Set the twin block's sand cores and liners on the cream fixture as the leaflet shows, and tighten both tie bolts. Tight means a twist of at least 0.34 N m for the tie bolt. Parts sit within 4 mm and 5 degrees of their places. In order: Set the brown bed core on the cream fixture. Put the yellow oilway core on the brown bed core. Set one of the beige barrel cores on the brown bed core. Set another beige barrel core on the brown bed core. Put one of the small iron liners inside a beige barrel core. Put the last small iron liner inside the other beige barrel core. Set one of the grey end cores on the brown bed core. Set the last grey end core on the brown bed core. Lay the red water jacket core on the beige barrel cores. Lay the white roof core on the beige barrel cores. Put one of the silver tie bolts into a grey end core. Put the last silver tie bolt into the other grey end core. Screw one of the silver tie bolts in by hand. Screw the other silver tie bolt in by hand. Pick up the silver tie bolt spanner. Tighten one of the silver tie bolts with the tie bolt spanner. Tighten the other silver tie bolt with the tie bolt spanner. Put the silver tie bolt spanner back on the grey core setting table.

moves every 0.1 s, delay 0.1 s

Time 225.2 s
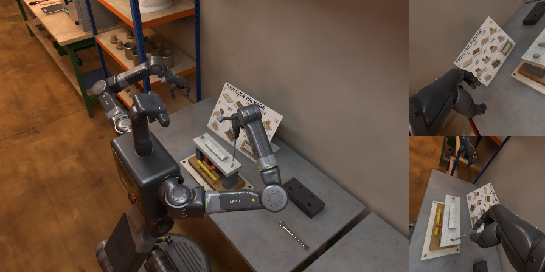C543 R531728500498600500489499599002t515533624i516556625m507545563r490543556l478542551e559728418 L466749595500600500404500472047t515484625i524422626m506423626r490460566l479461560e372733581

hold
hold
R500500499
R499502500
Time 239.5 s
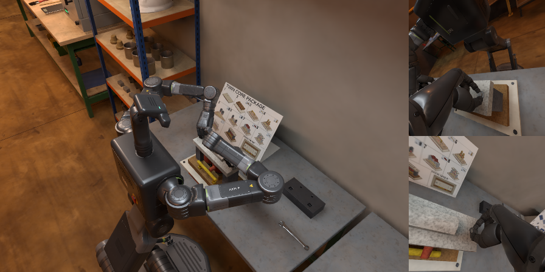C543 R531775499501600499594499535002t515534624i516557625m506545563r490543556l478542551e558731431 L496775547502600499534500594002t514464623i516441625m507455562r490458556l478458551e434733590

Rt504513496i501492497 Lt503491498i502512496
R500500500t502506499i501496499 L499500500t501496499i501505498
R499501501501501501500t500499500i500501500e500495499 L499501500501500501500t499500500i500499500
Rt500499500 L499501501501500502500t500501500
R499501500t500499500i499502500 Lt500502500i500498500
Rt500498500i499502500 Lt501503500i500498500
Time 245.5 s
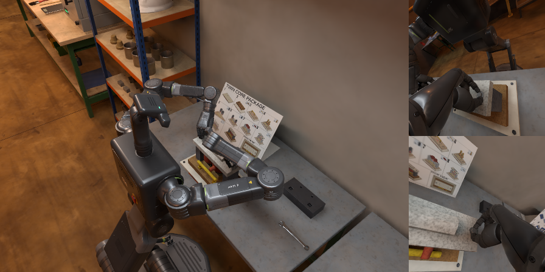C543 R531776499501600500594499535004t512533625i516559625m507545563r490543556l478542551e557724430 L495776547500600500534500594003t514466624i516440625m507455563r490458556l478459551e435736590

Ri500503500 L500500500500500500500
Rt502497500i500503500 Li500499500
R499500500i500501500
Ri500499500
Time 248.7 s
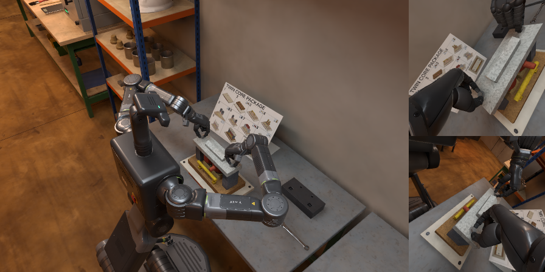C543 R530776499501600500431501572001t514536624i516560624m506544569r490540561l479539555e558735408 L495776547499600501400499493002t516465624i516440625m506456572r490460564l479461557e407731592

R500501499501544500500t503513496i501491497m500500497r500501497l500500498 L500501499499544500500t500492498i502511497m500500497l500500498
R499501500501544500500e497483491 L499500499499544500500t500491497m500500497r500500497l500499498e506501501
R499501500501543500500m500500497r500501498l500501498e498480501 L499501499499543500500t500490497i502512496m500500497l501499498
R499501500501543500500 L499501500499543501500t500489497i502513496m500500497r500499497l501499498
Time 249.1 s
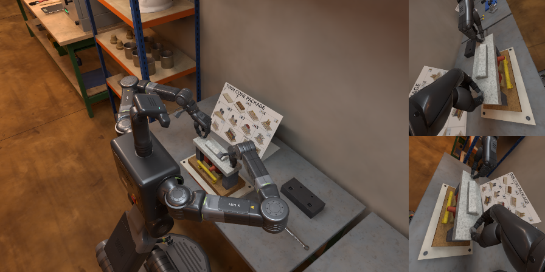C543 R531776499500600500486500599000t514536624i516560624m506544566r490541558l479540553e557728400 L496776547500600501415500553001t516464624i516441625m506456569r490460561l479460555e405733592

R499501500501543500500 L499501500500543501500e528502502
R499501501500547500500m500501499r500501499l500501499 L499501500500547501500m500500497r500499498l500500498
R499501501500551500500e503487546 L499501500500551501500
R500501502500556500500 L499501500500556501500
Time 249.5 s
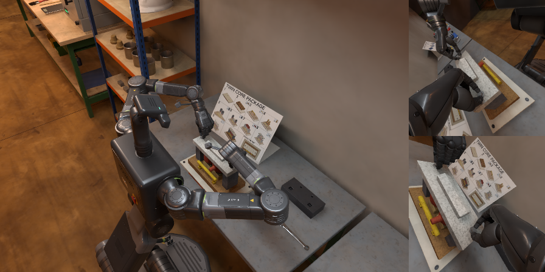C543 R530776499500600500547500588000t514536624i516560624m506544564r490542557l478541552e558723408 L496775547501600501463499593001t515464624i516441626m506456566r490459558l479459553e416734592

R500500502500555499500 L499501500500555501500m500499498r500499499l500499499
R500500501500537499500 L499501500500537501500
R500500501500517499500 L499501501500516501500
Rt506513496i501493498 Lt502489496r500499499
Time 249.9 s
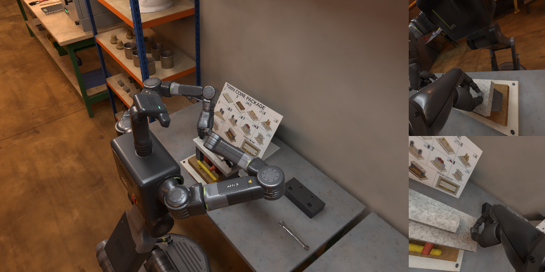C543 R530776499500600500592500538001t512536624i516559624m506545563r490543556l478542551e557719428 L496776547501600500531500595001t515464624i516441626m506455563r490458557l478459551e434735590

hold
hold
R500499500 L500499500500500500500
hold
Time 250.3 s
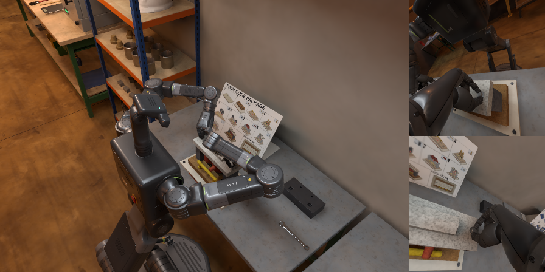C543 R530776499500600500594500534001t513536624i516559624m506545563r490543556l478542551e557719430 L496776547500600500534500594002t515464624i516441626m506454563r490458556l478459551e435735590

hold
hold
R500500501t503509498i501495499 L499500500t501493498i501508497
Rt501502500i500499500 L498501501t500498500i500502500
R500501502t500499500i500501500 Lt500501500i500499500
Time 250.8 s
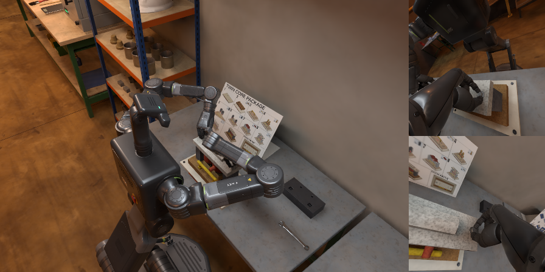C543 R530776499500600500594500534001t514536624i516559625m506545563r490543556l478542551e557719430 L496776547500600500534500594002t515464624i516441625m506454563r490458556l478459551e435735590

Rt500499500i500502500 Lt500501500i500498500
Rt501498500i500502500 L499501500t501502500i500498500
Rt501498500i499503500 Lt501503500i500498500
Ri500502500 Lt500505500i499496500m500500502r500501502l500501501
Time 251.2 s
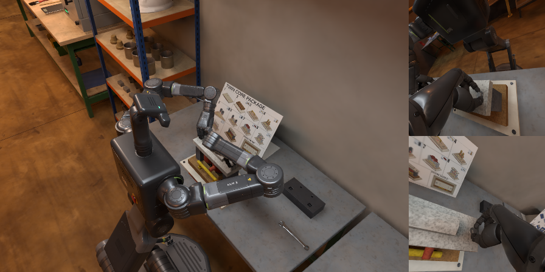C543 R530776499500600500594500534005t512533625i516561625m506545563r490543556l478542551e557719430 L495776547500600500534500594005t515466624i516439626m506454563r490458556l478459551e435735590

Rt502498500i500499500 Lt500504500i499495499m500502507r500503503l501503503
Lm500501505r500502506l500502505
Lm500501507r500501504
R500500499501494500500t502500500 L500499499500493500500t500501500i500500501m500500505r500500503l500500502
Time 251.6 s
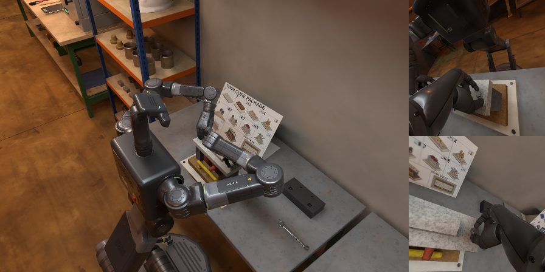C543 R530776499500600500594500534008t513531624i516561625m506545563r490543556l478542551e557720430 L495776547500600500534500594011t515470624i515434625m506456568r490460561l479461555e435735590

R500500499501475500500t502501499 L499499499500475500500m500501504r500500502l501500502
R500499499500458500500 L499499499501459500500i500502500m500500502r500500502
R499499498500450500500e502508445 L499498499500451500500m500500502r500500502e456496506
R500499498501449500500 L500498498500449500500r500500502l500500502
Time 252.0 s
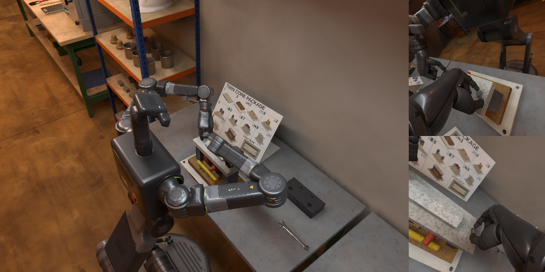C543 R530776500500600499573501568008t516530624i516561625m506545563r490543556l478542551e558721420 L495776547500600501495499600011t515471624i515434626m507457573r490460563l479461557e427736591

R500499498501451500500t499502500 L500499499500451499500r500500502
R500499499501453500500e495502469 L500499499500453499500i500501500
R500499500501455500500 L499499500499456499500l500500501
R501499500501458500500t499501500i500498499 L499499499499458499500e477492498
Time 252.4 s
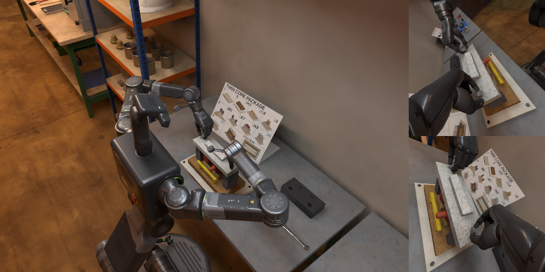C543 R530776499501600499512501599007t515531624i516562625m506545563r490543556l478542551e557724403 L496776547499600501432499573011t515471624i515435625m507457574r490460565l479461559e410734592

R501499500501459500500 L499499499500459500500
R501499500501458500500t499501500i500498499 L500498499500458500500
R500500499500456500500t499501500e505529517 L500499499500457500500
R500500499500454500500 L500499499500455500500
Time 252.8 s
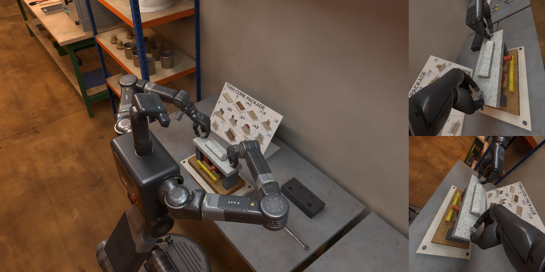C543 R531776499501600500454500589006t514532624i516561624m506545563r490543556l478542551e557727402 L495776547499600500402499522011t515471624i515435625m507457574r490460566l479461559e404731591

R500501499500453501500 L500499499500452500500
R500500500500450500500t500499500i500499500 L500500500500450499500
R500500499500450500500t501499500i499504501m500499511r500497510l501497508 L501499500500449500500t500498500i500503500e553502499
R500500499500449499500t501504499i500499500r500497509 L501499499500448500500t500496500i500505500
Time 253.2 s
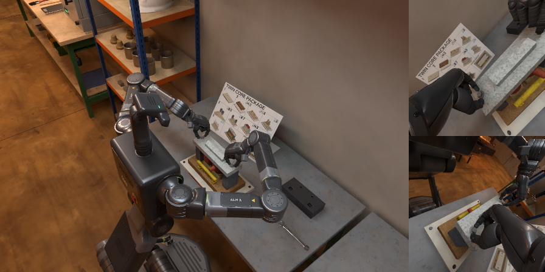C543 R530776500500600501408500540006t514532624i516561624m506545563r490543556l478542551e559736414 L495776547500600499410500456010t515471624i515435625m507457574r490460566l479461559e413729592

R500500499500452499500t502509498i501495499m500500506r500499505l500499505e497498543 L500499498501452501500e562493491
R499499499499469499500t501507499i501495499m500501498r500501498l500501499 L500499499501469501500t500496500i500505500e539487491
R499500499499491499500i501495499m500500497r500500497 L499499499501490501500t501498499i500503499
R499500498500520499500t501505499i501495499m500500497r500500497l500500498 L498500499501519501500t502493498i501507498m500500498r500500499l500500499
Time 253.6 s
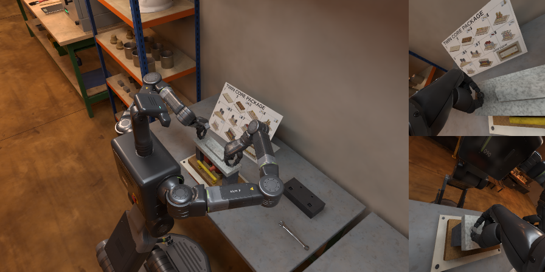C543 R530776500500600500401500487003t515536624i516562625m507544570r490541563l479540557e558736431 L496776547501600500446500416006t514469625i515440626m507456574r490460566l479461559e434727590

R500500498500542500500t501507498i501493498m500500497l500500498 L499500498500542501500m500500497r500500497l501500498
R500500498500553500500t502509497i501493498m500500497r500501498l500501498e503499452 L499500499500552500500t501492498i501507498l501500497
R500501499500555500500t503510497i501492498m500500497r500501498l501501498 L499500499500554500500t500492498i501508497m500500497r500500497
R500501499501552500500t503511497i501492498m500500497r500501497l501501498e497490457 L499500499500551500500t500491498i501509497m500500497r500500497l500500497e453507500
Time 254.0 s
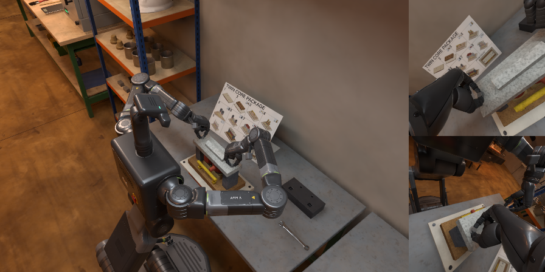C543 R531776500501600500410501543001t514536624i516559624m507544567r490541560l478541554e559736419 L496776547500600500409500458003t516467624i516442625m507456572r491460563l479461557e419729592

R500501499501549500500 L499500499500549500500t500491497i502511496m500500497
R499501499501545500500t503512496m500501498r499501498l500500498e495481470 L499500500499546499500t500490497i502512496m500500497r500500497l500499498e483502497
R499501499501544500500 L499500500499544500500t500490497m500500497r500500497l501499498
R499501499501543500500 L499500500499542500500m500500497l501499498
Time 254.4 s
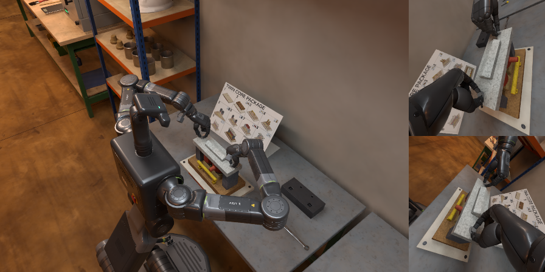C543 R531776499501600499457501590001t514536624i516559624m507545564r490542557l479541552e558731404 L496776547500600501403500525002t516466624i516441625m507456568r491460560l479461554e405731592

R499501499501542500500t504513496m500500499r500501499l500501499e497484494 L499500500499542500500e510502501
R498501499501542500500 L499500500500542500500m500500497r499499498l500499498
R498501500501542500500 L499500500500542500500
R498501501501545500500e503489525 L499501500500545500500e532504501
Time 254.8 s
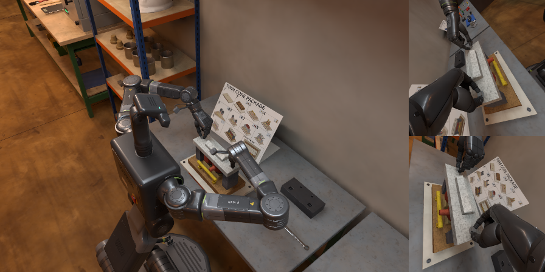C543 R531776499501600500515500599001t514536624i516559624m507545563r490543556l478542551e557724401 L496776547500600501434500575002t515465624i516441625m507456565r490460557l479459552e408732592

R498501501500549500500 L499501501500549501500m500499498r500498499l499499499
R498501502500553501500 L499500501500552501500
R499501502501556500500e498488560 L499501501500556501500e552502493
R499500502501550499500 L499500501500549501500
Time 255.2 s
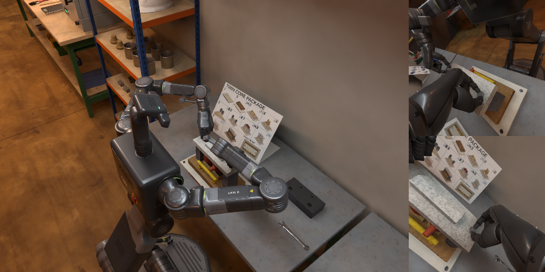C543 R531776499499600500576501566002t514535624i516558624m507545563r490543556l478542551e558720415 L495776547501600500499500600002t515465624i516441625m507455563r490458556l478458551e423734592

R499500502500530499500 L499500501500529501500
Rt506513496i500495499r500500499
hold
R500500501501500500500
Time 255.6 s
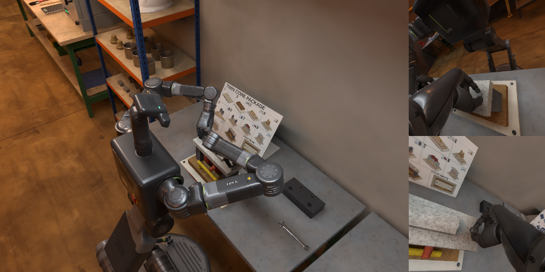C543 R530776499500600500594500535002t513535624i516558624m507545563r490543556l478542551e556717430 L495776547500600500534500594002t514465624i516441625m507455563r490458556l478458551e435735590

hold
R500499500500500500500
hold
Rt506515495
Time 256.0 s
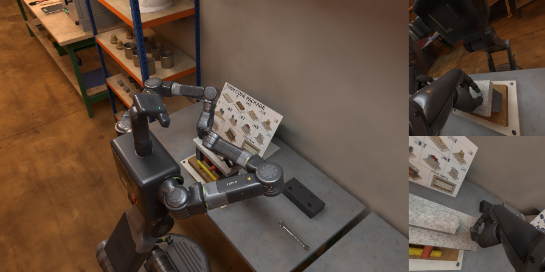C543 R530776498501600499594500535002t514535624i516559624m507545563r490543556l478542551e556717430 L495776547500600500534500594002t514465624i516441625m507455563r490458556l478458551e435735590

hold
Rt505514495 Lt503492497
R500500502t502507498i500498499 Lt501496499i501506498
R500501503t500499500i500500499 Lt499500500i500499500
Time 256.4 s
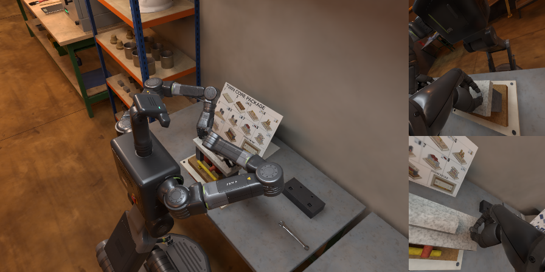C543 R530776498501600499594500535002t515535624i516559624m507545563r490543556l478542551e556717430 L495776547500600500534500594002t515465623i516441625m507455563r490458556l478458551e435735590

Rt500499500i500501500 Lt500501500
Rt501499500i500502500 Lt500502500i500498500
Rt501499500i500503501 L500500500t500503500i500498500
Rt501498500i499503501 Li500498500
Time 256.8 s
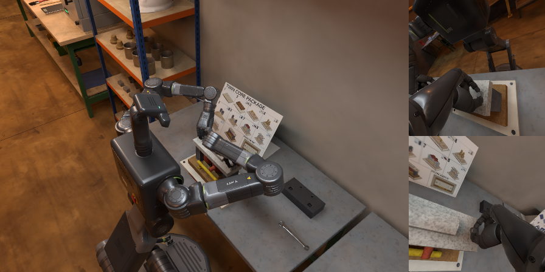C543 R530776499501600499594500535006t513532624i516560624m507545563r490543556l478542551e556717430 L495776547500600500534500594005t514467624i516439625m507455563r490458556l478458551e435735590

L500500499
R500500500501500500500t502499500i500500499
R499500499501488500500i500499500 L500500499500487500500
R499500499501468500500i500499500 L499500499500468500500i499499500
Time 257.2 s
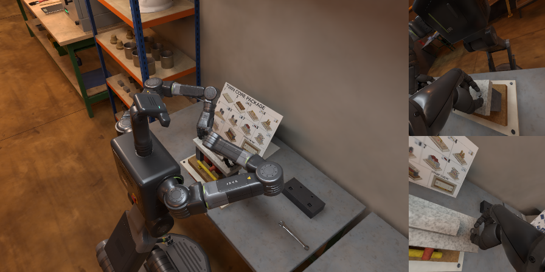C543 R531776500500600500593500536009t514530624i516562624m507545563r490543556l478542551e556718430 L496776547500600500533500595008t514469624i516437625m507455563r490458556l478458551e435735590

R499499498500454500500 L499499499500454499500
R500499498500449500500t501501499e501510445 L499499499500449499500e454495505
R500499499501450500500 L500499499500450500500i500501499
R500499499501453500500t500502499e496505462 L500499499500453500500
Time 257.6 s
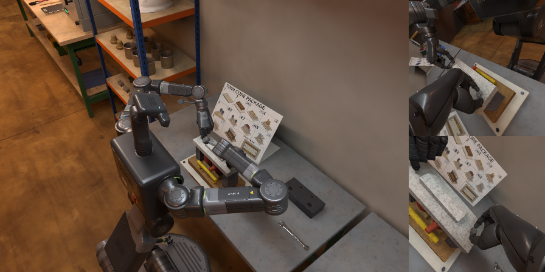C543 R530776499500600499553501585009t516530624i515562625m507545563r490543556l478542551e558721413 L495776547500600500469500595009t514469624i515435625m507455563r490458556l478458551e420734592

R500499499501455500500i500499499 L500499500500455499500
R500499499501457501500t499501500 L499498500500458499500i500501500
R500499500501459501500 L499498500500459499500i500501500
R500499500500459500500t499500501i501498500 L499499499500459499500
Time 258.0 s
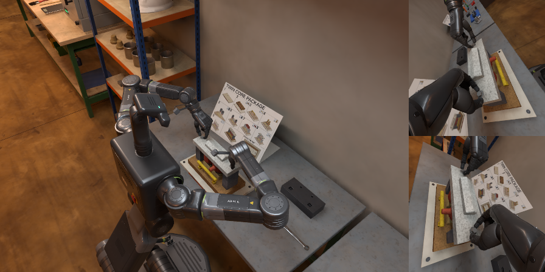C543 R530776499500600500493500600008t515531624i515562624m507545563r490543556l478542551e556723401 L495776547500600500419499558008t514469624i515436625m507455562r490458556l478458551e407732592

R500499500500458500500i500498500e504524511 L500499499500458500500i500501500e494498498
R500500500500456500500 L500499499500456500500
R500500499500454500500 L501500499500454500500
R500500499500452500500 L501499499500452500500
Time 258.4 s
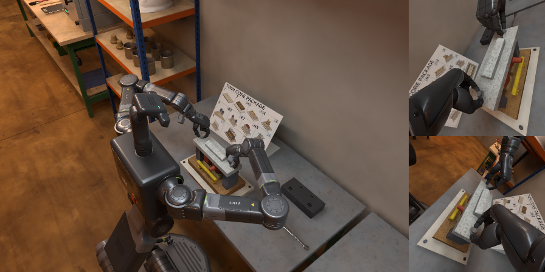C543 R530776499501600500437501578007t515531624i516561625m507545563r490543556l478542551e558731405 L495776547500600500400500501008t514469624i515437625m507455562r490458556l478458551e405731592

R500500499500450500500 L500499499500450500500
R500500500500449500500t500505500i500498501m499499511r500497510l501497509e501505545 L500499500500449500500t501498501i500498501m499501512r500502510l501503509
R500500499500448500500i499503501 L500499500500449500500t501497501
R500500499499456499500t500506500 L500499499501456500500e554487490
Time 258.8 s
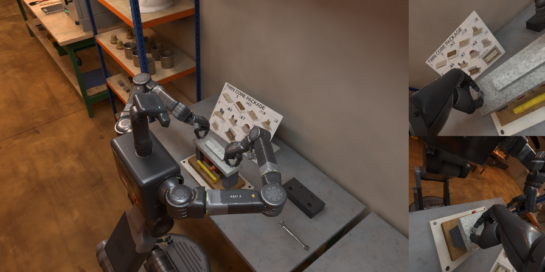C543 R530776500500600501401500517005t515532625i515562625m506543568r490541560l479540555e559736420 L495776547500600499423500436008t514469624i515436625m506457568r490459561l478460555e421729592

R500501499499475499500t501503499i501496499l500500502 L500499498501475501500t501497499i500504499m500500503
R500501499500500499500t500505498i501490497m500500499r500501499l500500498 L500499499501500501500t502494498i501508498m500500498r500500498l500499499e503489497
R499501498500528499500t500505498i501491498m500500497r500500497 L499500499500527501500t502493498i501508498m500500497r500500497l501500497e469502506
R499500498500547499500t500507498i501491498l500500497 L499500499500546501500t502492498i501507498m500500497
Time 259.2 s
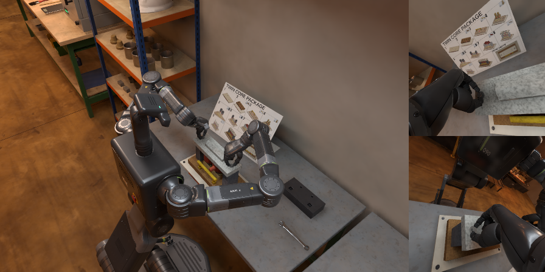C543 R530776500500600501400500494002t515535624i515561625m506544573r490540565l479539559e558735430 L495776547500600500440500420005t514468624i516440625m506456573r490460565l478461559e433725589

R500501499500554500500t502507498i501493498m500500497r500500497e502497450 L499500499500553500500t501492498i501506499m500500497r500500497l501500497
R501501499501554500500t503509498i501492498m500500497r500500497l501501498 L500500499500554500500t500492498i501508498m500500497r500500497
R501501499501551500500t503510497i501492498m500500497l501501498 L500500499500550500500t500492498i501508498m500500497l500500498
R501501499501548500500t503512496i502491497m500500497r500500497l501501498e495482466 L500500500500548499500t500490497i502510497m500500497r500500497l500500498
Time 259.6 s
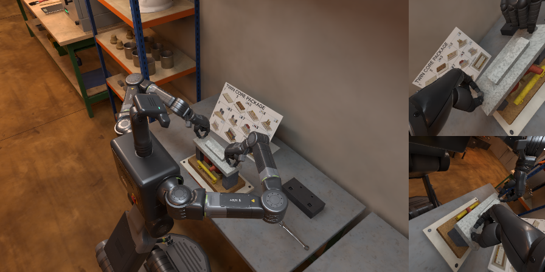C543 R530776499501600500422501563001t514535624i516559625m506544569r490540561l479540556e559734413 L495776547499600500402499481002t515465624i516441625m506456569r490460561l479461555e412730592

R500501499501545500500t503513496i502489497m500500497l500500498 L500500500499545499500i502511496m500500497l500499498
R500501499501544500500 L499501500499544500500t500489496i502512496m500500497r500499497l501499498
R500501499501543501500i501489496m500500497r500501498l500500498 L499501500499543500500i501511497m500500497l500499498
R499501499500542501500e497481499 L500500500500542500500m500500497
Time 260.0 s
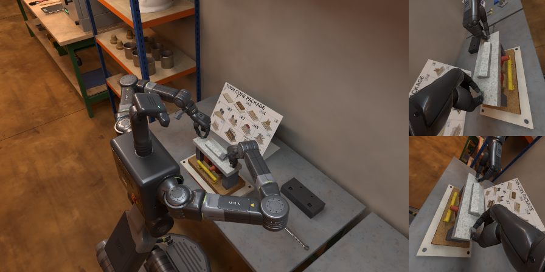C543 R531776499501600500475500597001t515536624i516559625m506544566r490540559l479540553e557727401 L495776547500600501410500543000t516464624i516441625m506456566r491459558l479460553e404731592

R499501499500541500500 L500501500500541500500t499491497i502511496m500499498r499499498l500499499e521516502
R499501500501541499500m500501498r499501499l500501499 L500501499499541500500
R499501500501544500500 L499501500499544501500
R499501500501550500500e503488540 L499501500500549501500r500498499l500499499
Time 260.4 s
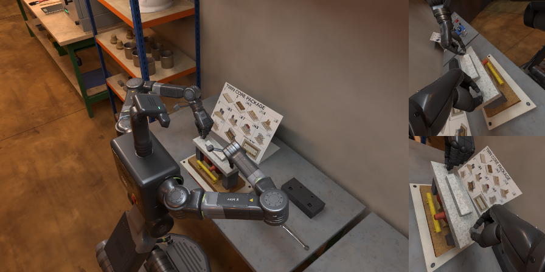C543 R530776499500600500533500594001t514535624i516559625m506544563r490541557l479541552e557721403 L496776547501600500449500586001t515464623i516441625m506455563r490458556l479459552e411736592

R499501501500554500500i502490497r500501499l500501499 L499501500500553501500
R499501501500557500500e497486563 L499501500500557501500e552499493
R499500501501545499500 L499500500500546501500
R499500501500524499500 L499500500500525500500
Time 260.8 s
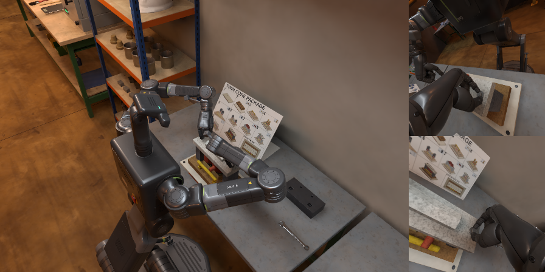C543 R530776499500600500589500546002t514535624i516558625m506545562r490542556l478542551e557716423 L496776547500600500522500598001t514464623i516441625m506455563r490457556l478458551e429738591

L499500500
hold
Rt506514496i501491497r500501500
R499499500500500500500
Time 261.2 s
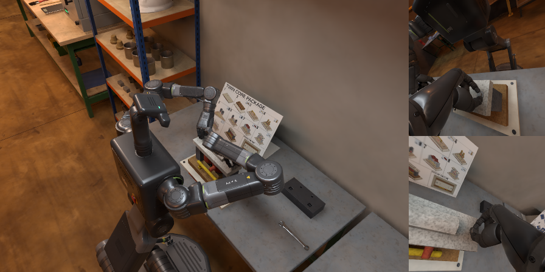C543 R530776499500600500594500535002t513535624i517558625m506545562r490542556l478542551e556715430 L496776547501600500534500594001t514464623i516441625m506455563r490457556l478458551e435738590

hold
hold
hold
Rt504512496i501492497 Lt501492498i501510497
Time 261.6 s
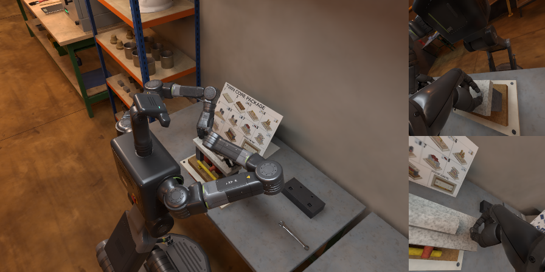C543 R530776499500600499594500535002t515535624i516558625m506545562r490543556l478542551e556715430 L496776547500600500534500594001t514464623i516441625m506455563r490457556l478458551e435737590

R500500501t501505499i500497499 Lt501497499i501504499
R500501501501501500500t500499500i500501500 Lt500501500i500499500
Rt500499500 Lt500501500
R499501501501500500500t501499500i500502500 Lt500502500i500498500
Rt501498500i500503500 Lt500502500i500498500
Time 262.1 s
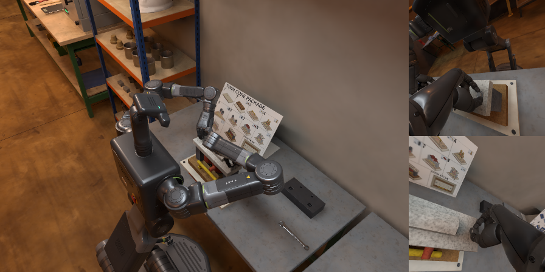C543 R531776499500600500594500534004t513533625i516559625m506545562r490543556l478542551e556715430 L495776547500600500534500594004t513466624i516439625m506455563r490457556l478458551e435737590

Rt502496500i500505500 Li500498500
hold
Rt502496500i500502500
Ri500499500
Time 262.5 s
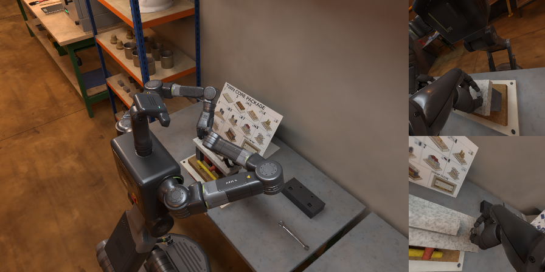C543 R530776499500600500594500535010t514529625i516564625m506545562r490543556l478542551e556716430 L495776547500600500534500594006t513467624i516437625m506455563r490457556l478458551e435738590

R499499499501499500500 L499499499500499500500
R500499499500484500500 L499500499500484500500
R500499499500464500500 L499500499500464500500
R499499498500453500500e504509448 L499499499500453500500i499499500
R499499498501449500500t499501500 L500499498500449500500
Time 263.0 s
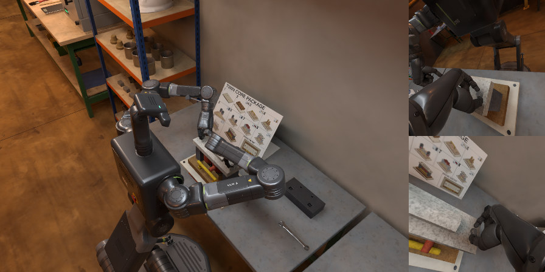C543 R531776500500600500583500556011t516528625i516563625m506545562r490543556l478542551e557717423 L495776548500600500510500599007t513467624i516437625m506455563r490457556l478458551e429738591

R500499498501450500500 L500499499500451500500e457493503
R501499499501452500500t499500500i499501500m500499503r500499502l500499502e496505462 L500499500500453499500i500501500
R500499499501456500500 L500499500500457499500
R500499500501459500500m500500502 L500499499500460499500
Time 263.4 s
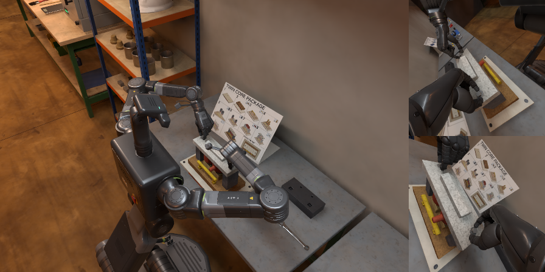C543 R530776499500600499527501596010t516529624i516563625m506545563r490543557l478542551e557720404 L495776547499600501443499582007t513467624i515436625m506455563r490457556l478458551e412735592

R501500500501461500500m500500504r500500502l501499502 L499500499499461500500t500502500m500500502r500501501l500501501
R501499500501461500500m500500505r500500503l501498503 L500499499500461500500
R501499500500459500500r500500502l501499502e505526510 L500499499500459500500e496498500
R500500500500458500500r500500502l500500502 L500499499500458500500r500500501
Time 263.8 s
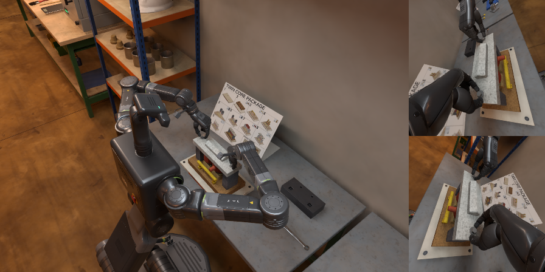C543 R530776499501600500470500595011t515528624i515564625m506544568r490542560l478540554e557724401 L495776547499600500408499538008t513469624i515436625m506455564r490458556l478459551e404733592

R500500499500454501500t500501500m500500502r500500502l500500502 L500499500500454500500
R500499499500451500500i500501501m500500502 L500499500500452500500i501502500
R499500500500450500500m500500502r500500502l500500502 L500499499500450499500
R499500500500449500500t500505500i500501500m500500504r500498504l501500503e500504545 L500499499500449500500t502497501i500499501m500501509r500502509l501502508
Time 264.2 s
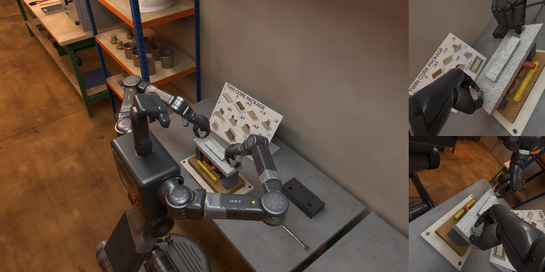C543 R531776499500600500419500559011t515529624i515565625m506543571r490542562l478539557e559733411 L495776547499600500403499476009t513469624i515436625m506455565r490458557l478459552e410732592

R500500499500449500500t500505500 L500499499500448500500
R500500499500457499500t500505500 L500500499501456501500t501497500i499498500m500501508
R499501499499476499500t500505500 L500501499501475501500t501499499i500502499e533498493
R499500499499500499500t500502499i500498499e500498503 L499499499501500501500t501494498i500507498m499500500r500500499l500500499
